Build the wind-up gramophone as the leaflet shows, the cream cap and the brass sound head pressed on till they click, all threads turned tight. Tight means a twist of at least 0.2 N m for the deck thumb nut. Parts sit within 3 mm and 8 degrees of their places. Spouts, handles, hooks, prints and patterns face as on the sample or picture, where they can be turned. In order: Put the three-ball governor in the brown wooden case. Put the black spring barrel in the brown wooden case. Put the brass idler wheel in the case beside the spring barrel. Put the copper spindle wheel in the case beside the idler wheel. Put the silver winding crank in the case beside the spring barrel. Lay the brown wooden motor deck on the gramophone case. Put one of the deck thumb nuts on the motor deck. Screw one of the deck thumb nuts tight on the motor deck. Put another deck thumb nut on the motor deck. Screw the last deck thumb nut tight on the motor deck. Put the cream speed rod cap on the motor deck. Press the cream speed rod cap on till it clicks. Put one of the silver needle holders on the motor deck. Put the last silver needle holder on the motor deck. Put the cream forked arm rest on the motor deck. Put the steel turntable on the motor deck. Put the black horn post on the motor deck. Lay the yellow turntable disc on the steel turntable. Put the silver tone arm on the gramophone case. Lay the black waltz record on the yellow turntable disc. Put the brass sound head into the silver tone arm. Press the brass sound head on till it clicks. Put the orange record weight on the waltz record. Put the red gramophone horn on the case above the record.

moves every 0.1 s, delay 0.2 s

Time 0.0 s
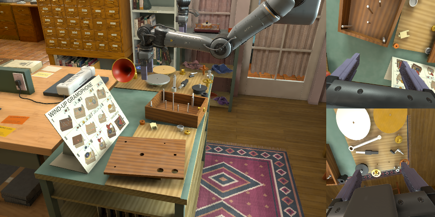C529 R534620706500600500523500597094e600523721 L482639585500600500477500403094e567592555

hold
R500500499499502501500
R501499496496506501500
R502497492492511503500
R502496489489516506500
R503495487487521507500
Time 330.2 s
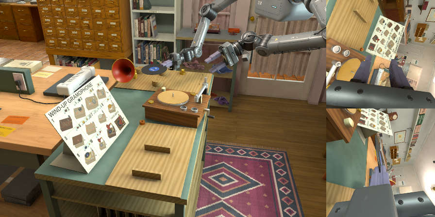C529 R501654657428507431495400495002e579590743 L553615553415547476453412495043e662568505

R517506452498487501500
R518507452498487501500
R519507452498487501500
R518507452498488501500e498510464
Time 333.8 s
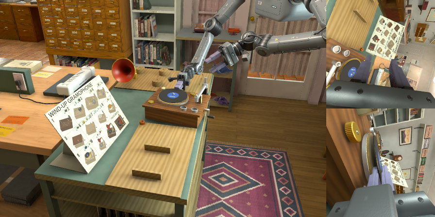C529 R521669608466506406498400495010e581605703 L553615553415547476453412495043e662568505

R501499503
R502499505
R503500507
R503500508
R503500509
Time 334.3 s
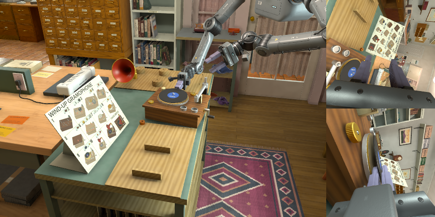C529 R521669609466506406498400495010e581605705 L553615553415547476453412495043e662568505

R503499508
R503499507
R502500505
R501500504
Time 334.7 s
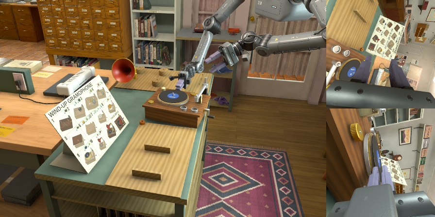C529 R523669613466506406498400495010e580604709 L553615553415547476453412495043e662568505

hold
hold
hold
R501496501
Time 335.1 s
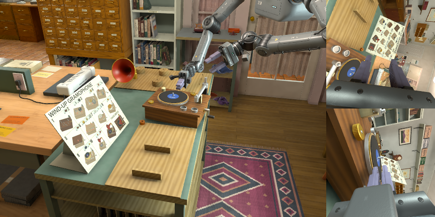C529 R523669614466506406498400495010e580604711 L553615553415547476453412495043e662568505

R501492503
R501489510502501500500
R503488517505501501500
R506495529510502502500e483471535
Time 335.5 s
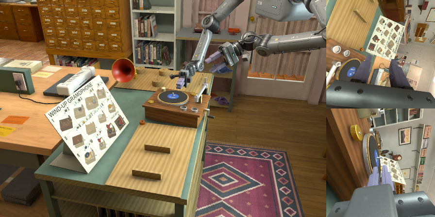C529 R523667615466506406498400495010e579602713 L553615553415547476453412495043e662568505

R508502539514504502527
R509507546517505503500
R509510548519505503500
R509510549519505502500e505476540
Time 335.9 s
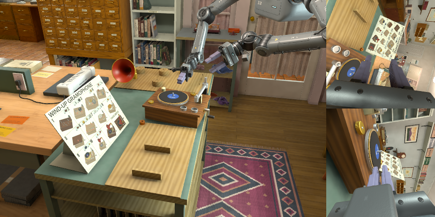C529 R526665627462518409500402481010e572591728 L553615553415547476453412495043e662568505

R509509549519505502500e508478537
R510510550519505501500
R509510550519505501500e513482532
R508509550519506501500
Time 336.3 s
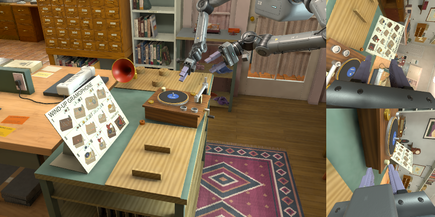C529 R530669649454541421501412453037e573579746 L553615553415547476453412495043e662568505

R510509550519506500500
R509509550519505500500e517487525
R509509551519505499500
R511509552519506499500
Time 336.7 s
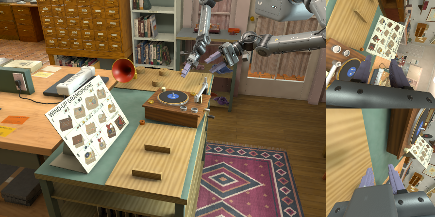C529 R534673671447561440497429430037e579571759 L553615553415547476453412495043e662568505

R509507551518506499500
R510508551518505498500
R510508552519505498500
R511508552519506498500
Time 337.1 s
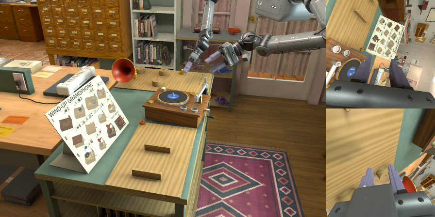C529 R538677694444575465490451413037e586566768 L553615553415547476453412495043e662568505

R511507551519506497500
R511507550518505496500e504492505
R509506546517505497500
R506504535513504498500
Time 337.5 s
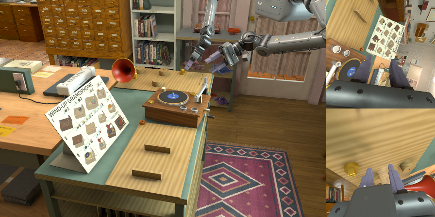C529 R543680717445583492481478404037e591562773 L553615553415547476453412495043e662568505

R506503523509503498500
R503501511
hold
hold
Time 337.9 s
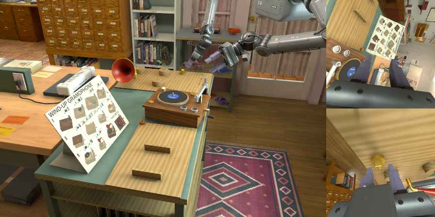C529 R546682732448585512475499403037e592561774 L553615553415547476453412495043e662568505

hold
R497504500
R494509501500501500500
R491514502500502500500
R489517503500502500500
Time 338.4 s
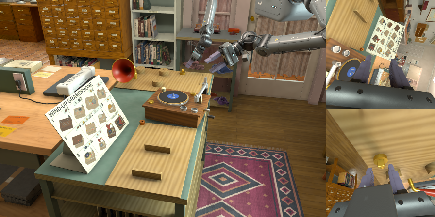C529 R546683733448585513475499403037e592561774 L553615553415547476453412495043e662568505

R490516502
R492512502500501499500
R495508502
R497505501
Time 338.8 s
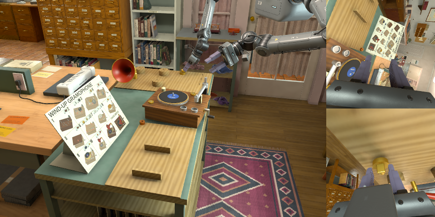C529 R541689734449585514473500404037e588565770 L553615553415547476453412495043e662569505

hold
hold
R500500500501500500463
hold
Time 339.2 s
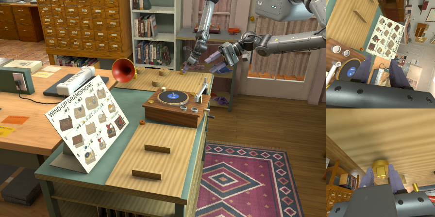C529 R540692735450585514472500404037e587567768 L553615553415547476453412495043e662569505

hold
hold
hold
hold
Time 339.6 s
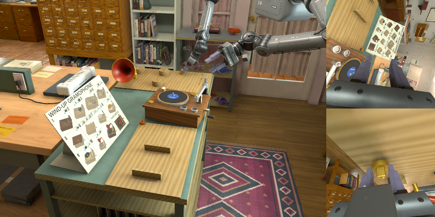C529 R540692735450585515472501404037e587567768 L553615553415547476453412495043e662568505

hold
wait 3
R500497500
R500493500
R499488500
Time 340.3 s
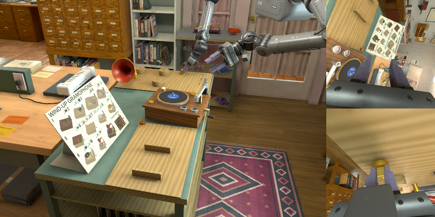C529 R540692735449585515472501404020e587567768 L553615553415547476453412495043e662568505

R499485500
R500487500
R500491501
hold
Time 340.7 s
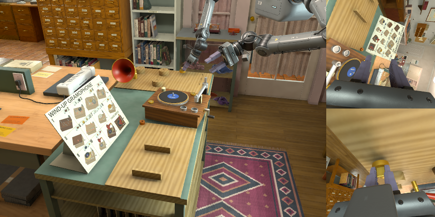C529 R540687735449585515472501404020e588564770 L553615553415547476453412495043e662568505

hold
hold
B502502497
R500499500 B505507490
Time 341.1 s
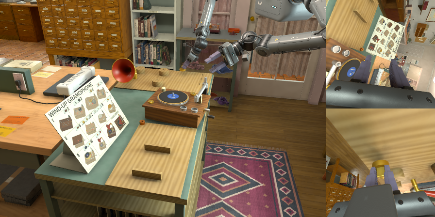C529 R540685735450585515472501404020e589563771 L553615553415547476453412495043e662568505

B510513480
B515520470
B521527460
B526533451
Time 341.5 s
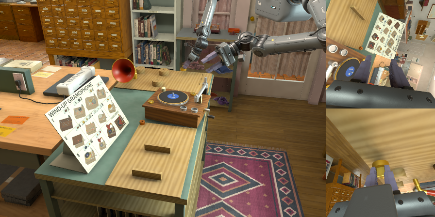C529 R542685736450585517468501405020e592563770 L547615553414547480453412497043e656569502

B530537443
R499500499 B534541437
B537545431
B540548426
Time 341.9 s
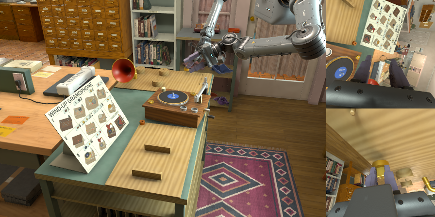C529 R549685736454585525454501411020e603563763 L525615555412547493453412504043e627569488

B542549423
B543550422
B543551421
B542550422
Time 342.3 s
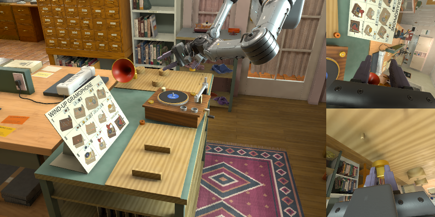C529 R559685735460585535435500424020e617563750 L495615564413547514455412515043e581569476

B540548425
B538545429
B535542435
B532538442
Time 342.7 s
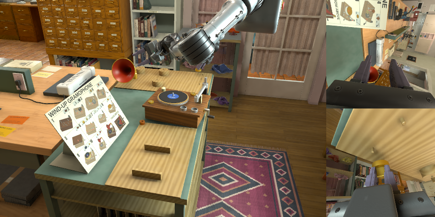C529 R568685731470585543419500442020e629563732 L466615580418547534460412525043e529569475

B528534449
B523529456
B517522466
B512515476
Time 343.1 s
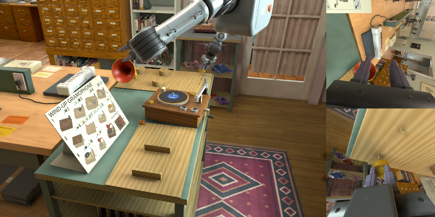C529 R574685728477585548410500457020e635563717 L448615596425547547465412531043e489569482

B506509487
B501505494
B498506492
B496514483
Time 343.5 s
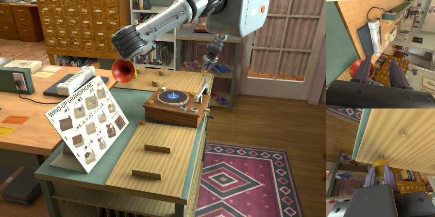C529 R577685726481585549407500462020e637563710 L442615603429547552467412534043e473569488

R500500500500500501500 B494524472
B492533461
R500501498 B490540452
B489547444
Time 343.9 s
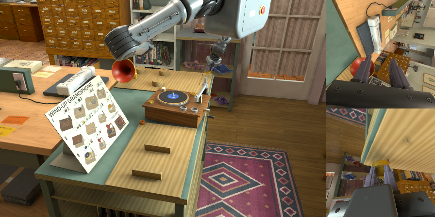C529 R584685719483585550405500468020e641563702 L441615605432547556469412536043e466569488

B488553437
B487558432
B486562427
B486564424
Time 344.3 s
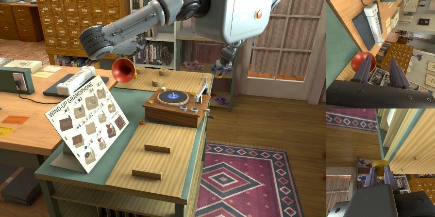C529 R600685697492585552401500486020e653563672 L439615610443547567476412541043e445569490

B486566422
B486566422
B486565423
B486563425
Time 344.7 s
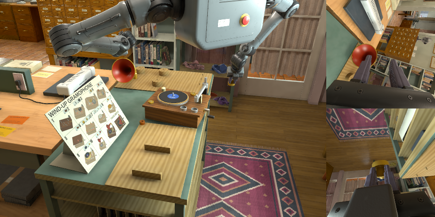C529 R614685664505585553400500509020e659563628 L438615617460547579486412545043e415569499

B487559429
B488555435
B489549441
B490543449
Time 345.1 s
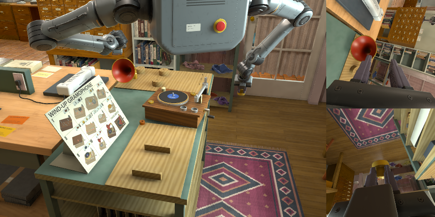C529 R620685630516585550405500531020e656563584 L438615623479547586496412547043e389569514

B491535457
B492527467
B495519477
B497511487
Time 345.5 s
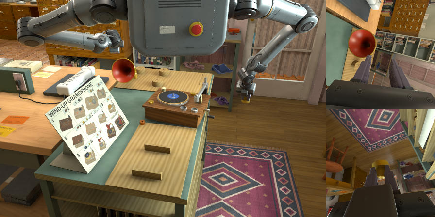C529 R620685608524585547411500545020e648563555 L438615628492547588503412547043e373569529

hold
hold
hold
hold
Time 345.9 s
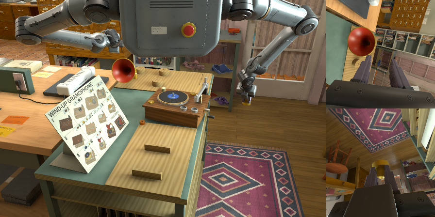C529 R619685603525585546412500548020e645563546 L439615629495547588505412547043e369568533

hold
hold
R494497497497503502500 L508503499499504500491
R486493493493508505500 L517506498499508500500
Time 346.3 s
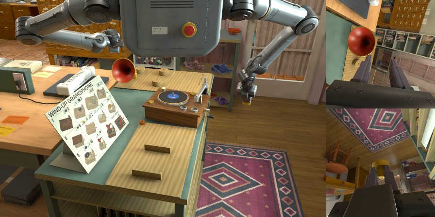C529 R620685603525585547412500548020e645563547 L439615629495547588505412547043e369568533

R477488488488513509500 L529511497498514500500
R469484484484518512500 L541516495497519500500
R464481481482521514500 L547517494496522499500
R460479479482522517500 L550518493496524500500
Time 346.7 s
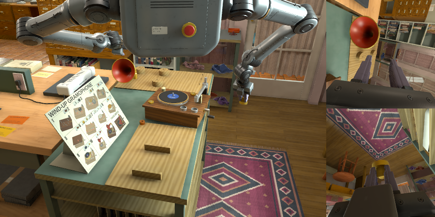C529 R612681599522592532420498560020e645562548 L449618628509549587513413548035e370569534

R458477479483523519500 L551519491496525500500
R458477479484523520500 L552520491496525501500e512508521
R456477481487523522500 L551520491496524501500e515508525
R456476482489523523500 L550518491496524501500
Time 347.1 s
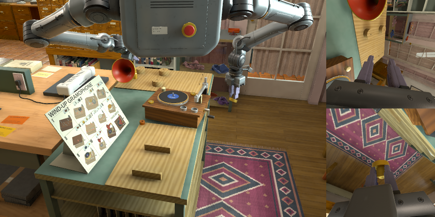C529 R595672590502600503445499583020e643561552 L470627625538554575530416545034e373573539

R455475483491523525500 L550519489496525502500
R455475484493523525500 L549519490497524502500
R455475485495523526500 L548519490497524502500
R456474486498522526500 L547519490497524503500
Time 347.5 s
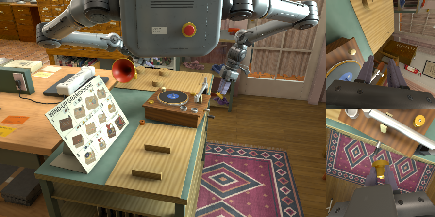C529 R575662582467594493477499597020e646558547 L493635621561558554547419535034e381578550

R456474488501522526500 L547519490498524503500
R457477489502523526500 L548519490498525503500e541503535
R461488490503521524500 L547519489498525504500e545500535
R468500492505518521500 L546518490498524504500e550499533
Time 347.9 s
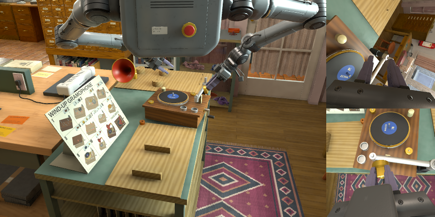C529 R556651577434575508511499599020e651555535 L514644617573562527560422518034e395582564

R478509494504514515500e495519504 L545518490499524504500e555497530
R488512496503509508500 L544518490499524504500e560495527
R495508499502504504500 L543518491500523504500e565493523
L541517491500521503500e567491518
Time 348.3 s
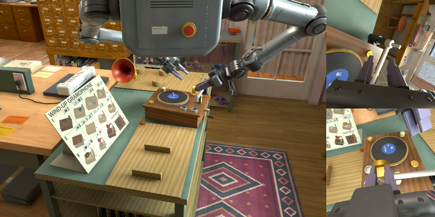C529 R544652573421555528534500594020e650560532 L534652612574567497567426496034e417582578

L531513493500516503500
R500500500 L520508497500511502500
L508505499
L502501500501501501500
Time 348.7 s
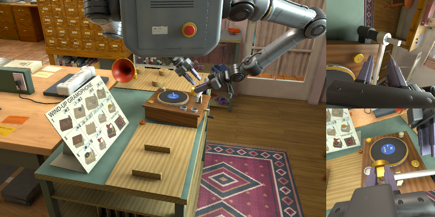C529 R544653573421553531536500593020e649563533 L550658609567570476566429477034e444579586

hold
L500500500500500500500
hold
hold
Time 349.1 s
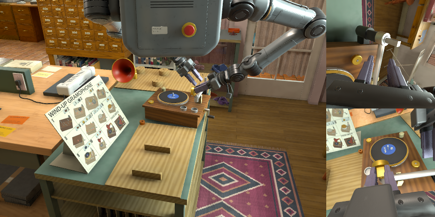C529 R543653573421553531536500593020e649563533 L551659609566571475566429474034e449577587

L502503499
L505506498
L509510497
L512513496
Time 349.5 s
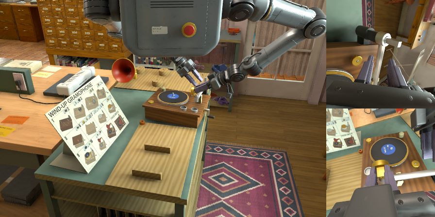C529 R543653573421553531536500593020e649563533 L552660608566571474566429475034e450578586

L513514495
L512514495
L509511496500499500500
L506507498
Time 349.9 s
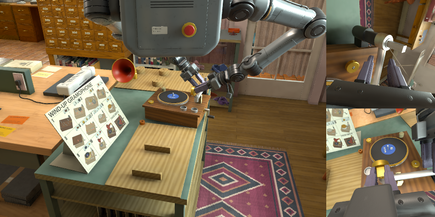C529 R543653573421553531536500593020e649563533 L557666606566571474566429475034e456580585

L503504499
hold
hold
L499500501500500500466
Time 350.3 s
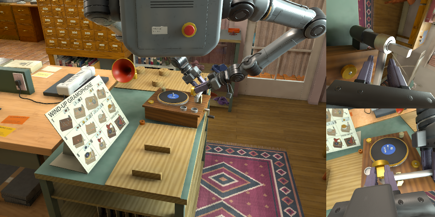C529 R543653573421553531536500593020e649563533 L559669605566570475566429475034e460582583

hold
hold
hold
hold
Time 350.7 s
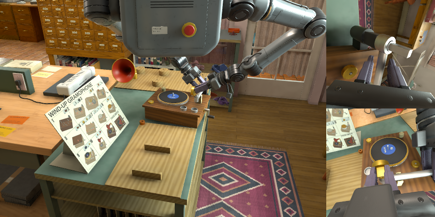C529 R543653573421553531536500593020e649563533 L559669606566570475566429475034e460582583

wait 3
L500502500
L500503499
L499505499
L499507499
L499509498
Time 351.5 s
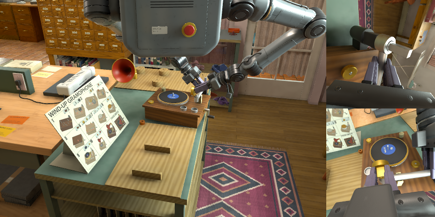C529 R543653573421553531536500593020e649562533 L559669606566570475566429475017e460582583

L499510498
L498511498
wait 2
R499502499
R499505499499500500500
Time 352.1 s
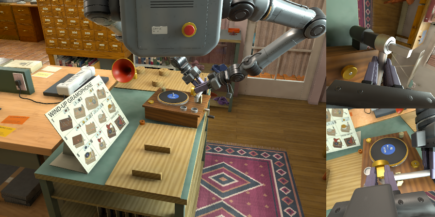C529 R543653573421553531536500593020e649563533 L559669606567570474565428476017e460583583

R499508499
R499510499
R499509499
R500506499
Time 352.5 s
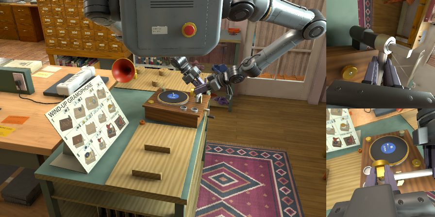C529 R543656573421553530536501593020e649564534 L559669606567570474565428476017e460583583

R500505499499500500500
R500505499
hold
hold
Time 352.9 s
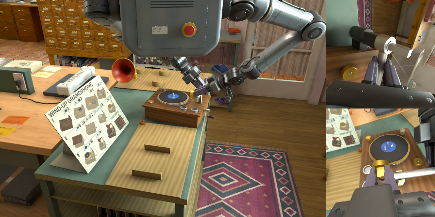C529 R543658573420552530536502593020e648566535 L559669606567569474565428475017e460583583

R500505499
R500506499
R500508499
R500508499
R500510499
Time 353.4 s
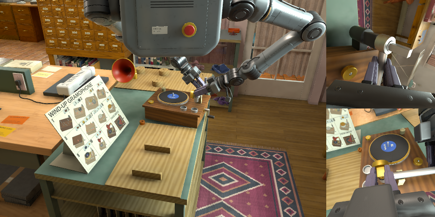C529 R543658573420552530536502593020e648566535 L559669606567569474565428475017e460583583

R500511499
hold
R501510498
hold
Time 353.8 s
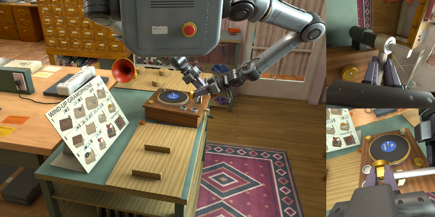C529 R543659573419551530536502593020e647567535 L559669606567569474565428475017e460583583

R501508498
R500506499
R500504499
R500503499
R500502499500500498510
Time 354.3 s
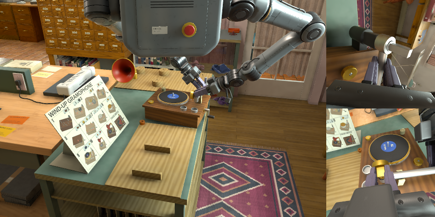C529 R543659573420551530536502593020e647567535 L559669606567569474565428475017e460583583

R500502499500500499507
hold
hold
hold
